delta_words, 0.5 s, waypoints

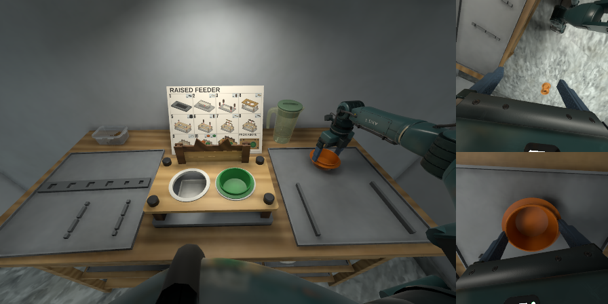R 411 478 508, 1 100 0, 96 -1 29, 100. L -445 257 38, 0 100 1, 37 1 -93, 110. Base. Head -12 42. Camera 534, 0 67 74, 100 0 0

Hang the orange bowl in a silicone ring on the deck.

R left 1 up 78 close 10 L right 0 B500500500
